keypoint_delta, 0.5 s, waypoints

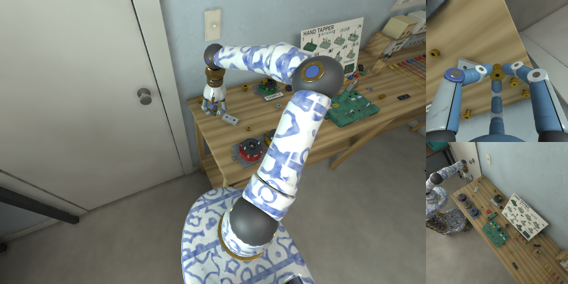R 8 567 563, 0 100 2, -78 -1 62, 18, tips 0 -16 146, 15 9 146, -15 8 146. Base. Head -22 55. Camera 676, 0 82 57, 100 0 0

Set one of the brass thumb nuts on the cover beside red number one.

R539492451492499527507500468t500519489i475485483m525486483 B500500500
